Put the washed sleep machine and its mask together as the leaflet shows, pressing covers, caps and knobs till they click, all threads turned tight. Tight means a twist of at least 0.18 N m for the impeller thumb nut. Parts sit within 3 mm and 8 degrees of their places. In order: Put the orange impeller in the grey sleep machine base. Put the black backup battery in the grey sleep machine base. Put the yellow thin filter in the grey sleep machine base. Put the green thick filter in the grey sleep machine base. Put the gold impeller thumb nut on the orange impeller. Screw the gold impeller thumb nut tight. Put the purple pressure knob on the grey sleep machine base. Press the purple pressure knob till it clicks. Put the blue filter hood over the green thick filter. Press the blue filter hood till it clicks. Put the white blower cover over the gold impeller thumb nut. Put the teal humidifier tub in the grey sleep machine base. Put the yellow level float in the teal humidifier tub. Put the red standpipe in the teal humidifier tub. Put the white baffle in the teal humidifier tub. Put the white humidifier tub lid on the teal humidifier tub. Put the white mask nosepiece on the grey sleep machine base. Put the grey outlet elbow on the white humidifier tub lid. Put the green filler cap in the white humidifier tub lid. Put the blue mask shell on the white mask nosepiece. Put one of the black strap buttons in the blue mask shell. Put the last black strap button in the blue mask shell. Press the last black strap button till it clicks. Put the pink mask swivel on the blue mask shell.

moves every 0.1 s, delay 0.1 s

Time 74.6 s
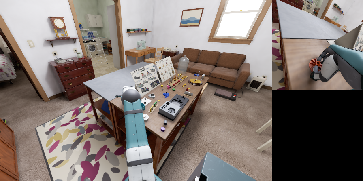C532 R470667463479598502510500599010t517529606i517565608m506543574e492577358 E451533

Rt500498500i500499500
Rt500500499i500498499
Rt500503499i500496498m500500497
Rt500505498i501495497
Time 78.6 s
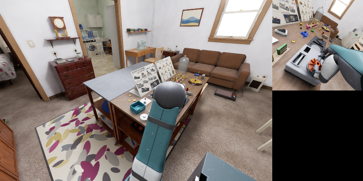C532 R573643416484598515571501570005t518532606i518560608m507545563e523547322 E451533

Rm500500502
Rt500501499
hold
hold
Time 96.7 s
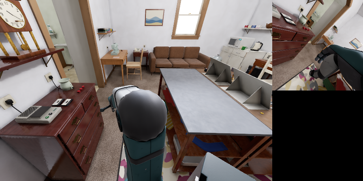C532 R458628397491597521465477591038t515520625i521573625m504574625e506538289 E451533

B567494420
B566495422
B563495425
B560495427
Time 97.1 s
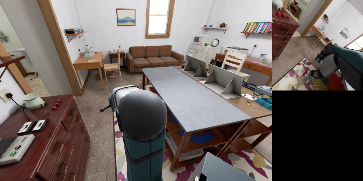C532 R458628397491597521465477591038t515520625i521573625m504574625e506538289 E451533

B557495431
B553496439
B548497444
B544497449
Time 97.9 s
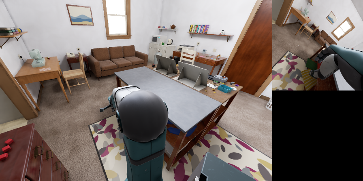C532 R461627397493597521465478591038t515520625i521573625m504574625e514537292 E451533

B516499486
R522500507 B508499493
hold
hold
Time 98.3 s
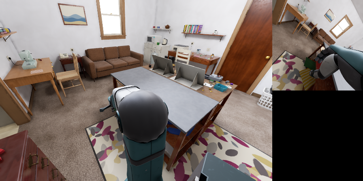C532 R461627397493597521465477591038t515520625i521573625m504574625e513537293 E451533

hold
hold
hold
hold
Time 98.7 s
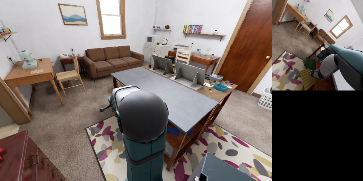C532 R461627397492597521465477591038t515520625i521573625m504574625e512537293 E451533

hold
hold
B500500500
B505500496
B518500487
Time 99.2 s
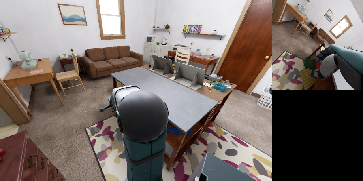C532 R461627397492597521465477591038t515520625i521573625m504574625e512537293 E451533

B533499478
B545499474
R513502506 B553499469
B556499465
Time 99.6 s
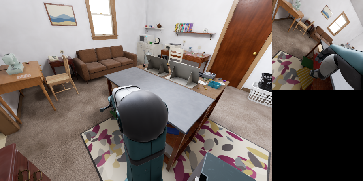C532 R459627397491597521465477591038t515520625i521573625m504574625e507538292 E451533

B555499464
B548500469
B536501476
B521501483
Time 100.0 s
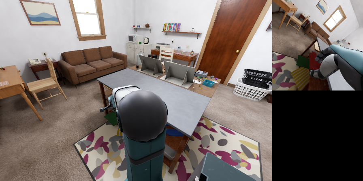C532 R460628397492597521465478591038t515520625i521573625m504574625e508538292 E451533

R503500499 B508501493
B503501499
B505501498
B509501498
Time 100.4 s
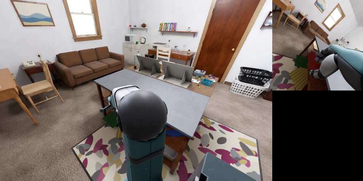C532 R458628397491597521465477591038t515520625i521573625m504574625e505538292 E451533

B513501499
B516501499
B519501499
B523501499
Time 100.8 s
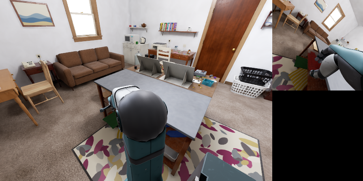C532 R458628397491597521465477591038t515520625i521573625m504574625e504538292 E451533

B527501499
B530501499
B533501498
B536501498
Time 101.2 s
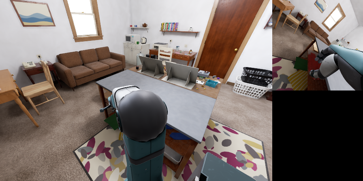C532 R458628397491597521465477591038t515520625i521573625m504574625e504538292 E451533

B539501498
B543501498
B546501498
B548501497
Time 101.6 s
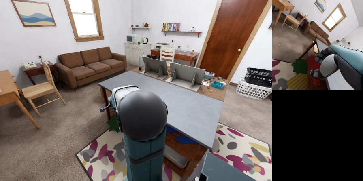C532 R458627397491597521465477591038t515520625i521573625m504574625e504538292 E451533

B550500497
R501501501 B553500497
B556500499
B559500499
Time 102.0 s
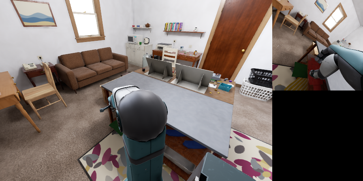C532 R458627397491597521465477591038t515520625i521573625m504574625e504538292 E451533

B561500498
B562500498
B564500498
B567500498
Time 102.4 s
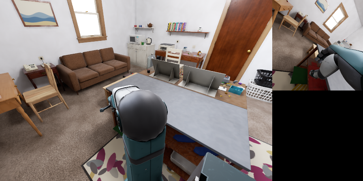C532 R458628397491597521465477591038t515520625i521573625m504574625e504538292 E451533

B569500498
B570500498
B571500498
B572500499
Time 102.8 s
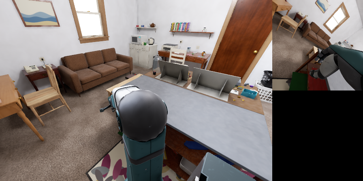C532 R458627397491597521465477591038t515520625i521573625m504574625e504538292 E451533

B573500499
B574500498
B575500498
B576499498
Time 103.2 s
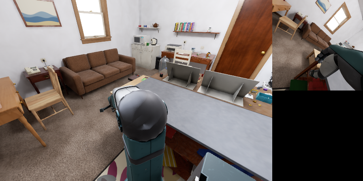C532 R458627397491597521465477591038t515520625i521573625m504574625e504538292 E451533

B577499499
B577500500
B577500501
B577500499
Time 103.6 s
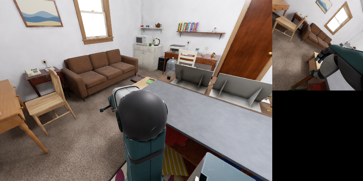C532 R458627397491597521465477591038t515520625i521573625m504574625e504538292 E451533

B577500499
B576500500
B576500500
B576500500
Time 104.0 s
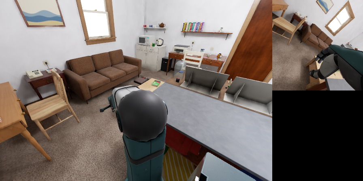C532 R458628397491597521465477591038t515520625i521573625m504574625e504538291 E451533

B575500499
B574500499
B573500500
B571500500
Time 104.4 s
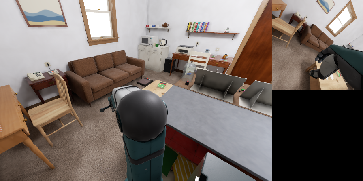C532 R458628397491597521465477591038t515520625i521573625m504574625e504538291 E451533

B570500500
B569500500
B566500500
B564500499
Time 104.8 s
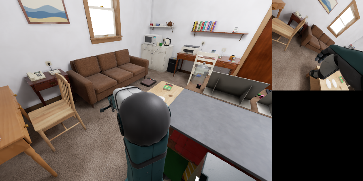C533 R460628394492597521465478591038t515520625i521573625m504574625e509537285 E451533

B564500499
B562500500
B559500500
B556500500
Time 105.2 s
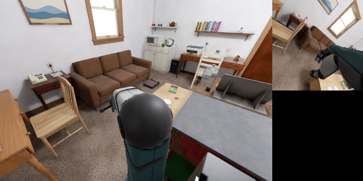C533 R460627393492597521465477591038t515520625i521573625m504574625e509537285 E451533

B553500499
B551500499
B548500499
B546500500
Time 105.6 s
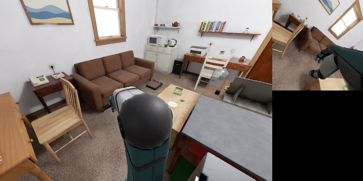C533 R460627393492597521465477591038t515520625i521573625m504574625e509537285 E451533

B543500500
B540500500
B537500500
B534500500
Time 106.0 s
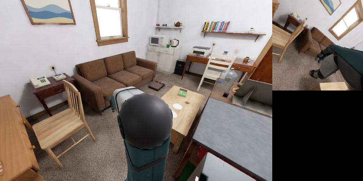C533 R460627393492597521465477591038t515520625i521573625m504574625e509537284 E451533

B531500500
B527500499
B523500499
B521500500
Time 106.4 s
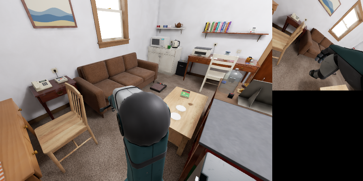C532 R458625396491597522465477591038t515520625i521573625m504574625e503537290 E451533

B518500500
B514500501
B510500501
B507500501
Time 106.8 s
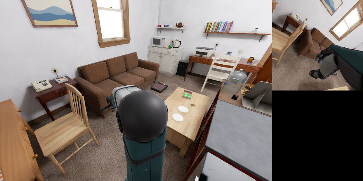C532 R458627397491597521465477591038t515520625i521573625m504574625e504537291 E451533

hold
B501500498
B502500494
B504500488
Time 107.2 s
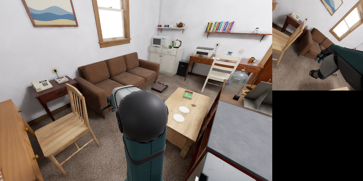C532 R458627397491597521465477591038t515520625i521573625m504574625e504537291 E451533

B507500483
B509499477
B511499471
R501500501 B512499466
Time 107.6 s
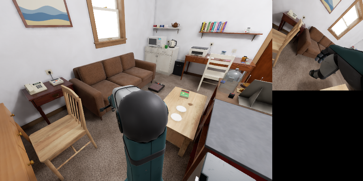C532 R458627397491597521465477591038t515520625i521573625m504574625e504537291 E451533

B514499461
B517499456
B519499451
B520499447
